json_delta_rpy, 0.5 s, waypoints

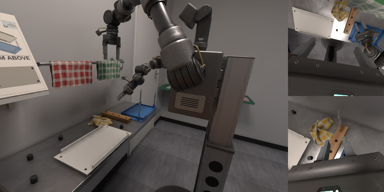R 576 -114 161, 57 39 -72, 56 -83 0, 35. L 526 45 461, 0 0 -100, 0 -100 0, 110. Base. Camera 10 768 487, 36 -89 -28, -92 -39 7

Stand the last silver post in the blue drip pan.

{"right": {"position": {"x": 76.1, "y": 26.3, "z": -53.5}, "rotation": {"roll": 2.2, "pitch": -3.6, "yaw": -4.5}}, "left": {"position": {"x": 0.2, "y": -0.1, "z": -0.1}}}
